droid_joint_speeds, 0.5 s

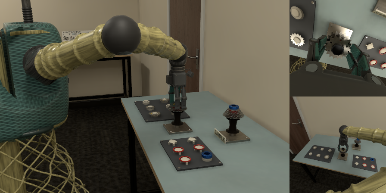R joints 139 67 36 120 -78 -75 55, 607 -399 127, 0 1 -100, -21 -98 -1, 71. Torso joints 617. Base. Camera -95 -1577 564, 40 87 -28, 91 -42 -3

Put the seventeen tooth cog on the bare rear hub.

[-0.01, 0.00, -0.01, 0.00, -0.01, 0.02, 0.00, 0.46, 0.000, 0.000, 0.000, 0.000]
